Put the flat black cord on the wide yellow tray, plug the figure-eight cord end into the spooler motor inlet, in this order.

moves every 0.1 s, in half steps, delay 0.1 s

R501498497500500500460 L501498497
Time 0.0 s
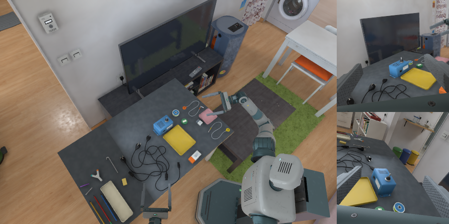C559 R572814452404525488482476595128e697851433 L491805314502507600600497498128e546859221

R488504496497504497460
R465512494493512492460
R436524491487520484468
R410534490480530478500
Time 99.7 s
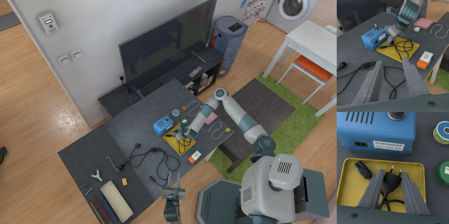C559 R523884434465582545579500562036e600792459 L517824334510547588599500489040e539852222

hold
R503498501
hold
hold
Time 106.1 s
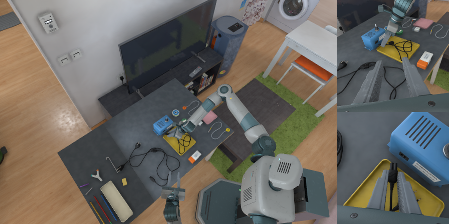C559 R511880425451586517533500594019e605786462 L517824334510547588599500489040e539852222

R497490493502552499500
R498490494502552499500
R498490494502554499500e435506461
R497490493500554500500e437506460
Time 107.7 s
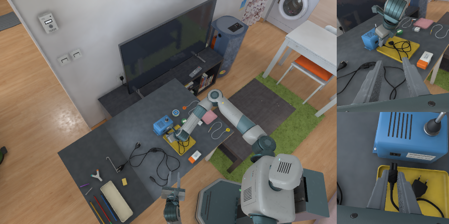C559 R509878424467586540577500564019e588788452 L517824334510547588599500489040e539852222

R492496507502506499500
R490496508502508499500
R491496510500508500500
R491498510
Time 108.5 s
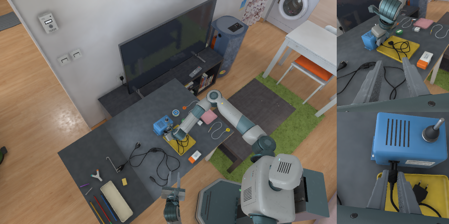C559 R506878427470586541580499560019e586788451 L517824334510547588599500489040e539852222

R492498512
R490496513
R490496513
R489496515
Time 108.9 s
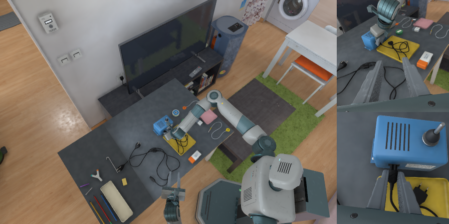C559 R505878428470586541580499560019e586788451 L517824334510547588599500489040e539852222

R488498518
R487498516
R502498499500500500500
R502498499503500501500
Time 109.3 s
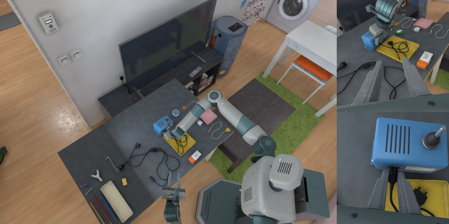C559 R504878429471587540580499560019e586788451 L518824334510547588599500489040e540852222

hold
L502498499
R502498499501500502500
hold
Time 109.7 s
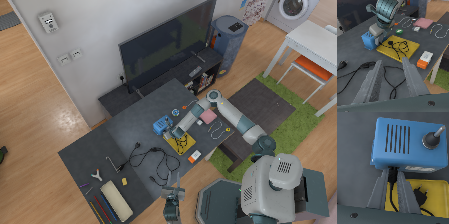C559 R504878429470586541580499560019e586788451 L517824334510547588599499489040e539852222

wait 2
R499496503 L502498499
R496496506
R493496509
R490496513
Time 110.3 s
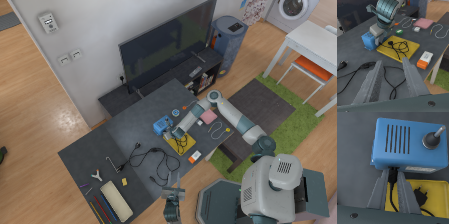C559 R504878429470586541580499560019e586788451 L517824334510547588599500489040e539852222

R487496516
R484496519
R481496523
R480496525
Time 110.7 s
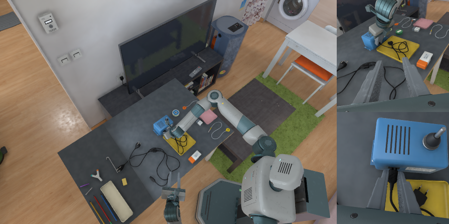C559 R504878430471587540580499560019e586788451 L518824334510547588599500489040e539852222

R479496528
R478496526
R477496529
R500500500500502500500
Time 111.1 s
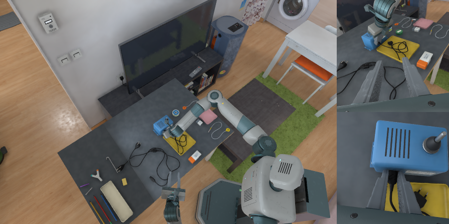C559 R503878431472588539579499561019e586788451 L518824334510547588599500489040e539852222

R500500500501502502500
hold
hold
R501500502
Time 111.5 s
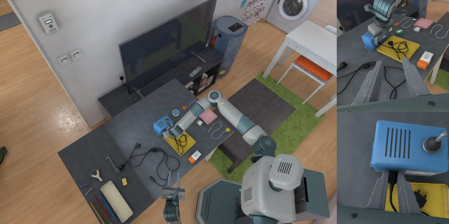C559 R503878431472588539580499561019e587789451 L517824334510547588599499489040e539852223

L502498499
L502498499
R503500497
R506500493
hold
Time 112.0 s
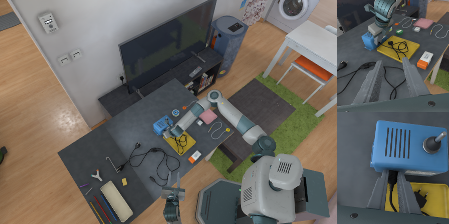C559 R503878431471587539580499560019e587789452 L517824334510547588599500489040e539852222

hold
hold
R501496497500500500500
hold
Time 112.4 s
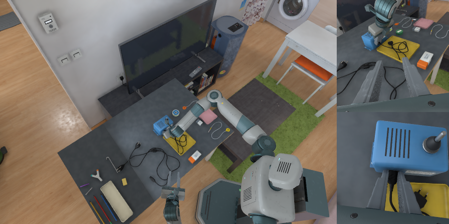C559 R503878431471587540580499561019e587789452 L517824334510547588599500489040e539852222

hold
hold
R502498499
L501498497
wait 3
R502498499500500500522
hold
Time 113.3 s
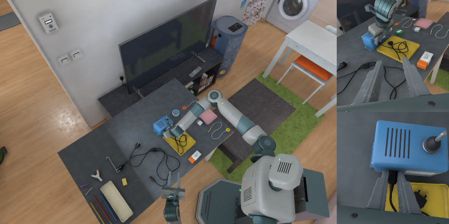C559 R503878431471587540580499561019e587789452 L517824334510547588599500489040e539852222

hold
R499498498
hold
hold
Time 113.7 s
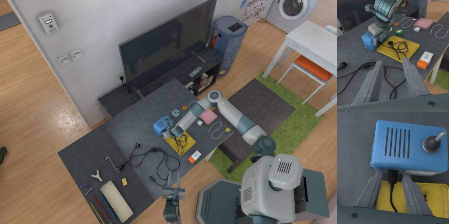C559 R503878431471587539580499561041e587789452 L517824334510547588599500489040e539852222

R508480493
R514460486499500498500
R521432477
R528410467
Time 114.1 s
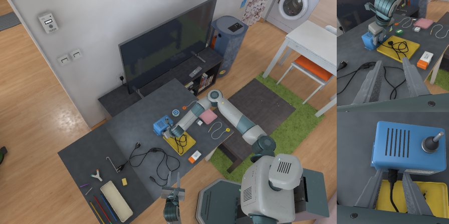C559 R505874429471587539580499561041e587787452 L517824334510547588599499489040e539852222

R535396458e509448505
R542388453500502500500e504440500
R543390451
R543396451
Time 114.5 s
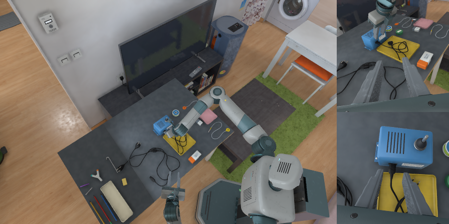C559 R509860424471587539580499560041e589781453 L517824334510547588599499489040e539852222

R537412457
R530432467
R520456479
hold
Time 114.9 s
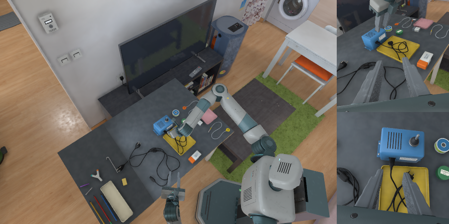C559 R514847417471587539580499560041e590774453 L517824334510547588599500489040e539852222

hold
hold
hold
hold
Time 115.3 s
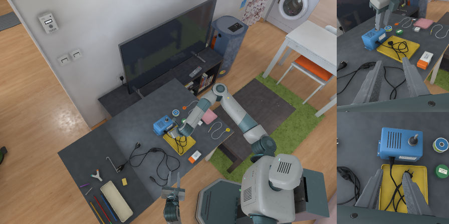C559 R515845417472588539580499560041e590772453 L517824334510547588599500489040e539852222

hold
hold
hold
hold
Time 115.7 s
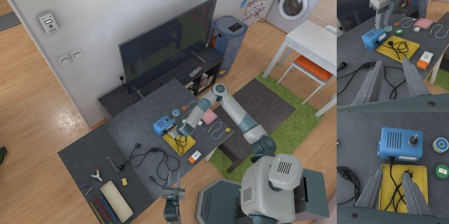C559 R515845417472588539580499560041e590772453 L517824334510547588599500489040e539852222

hold
hold
hold
hold
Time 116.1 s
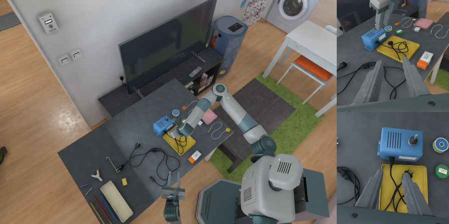C559 R515845417472588539580499560041e590772453 L517824334510547588599500489040e539852222

done
